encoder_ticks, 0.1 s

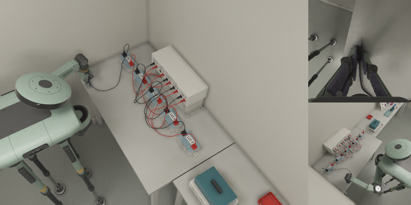R joints -120 92 83 109 86 96 83, 423 427 19, 0 0 -100, 96 29 0, 10. Torso joints 589. Base. Camera 164 -962 1669, 29 49 -82, 86 -52 0
686,3091,2989,3291,3025,3145,2995,10,589,0,0,2048

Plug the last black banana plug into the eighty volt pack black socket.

686,3096,2982,3294,3018,3149,2990,0,590,0,0,2048
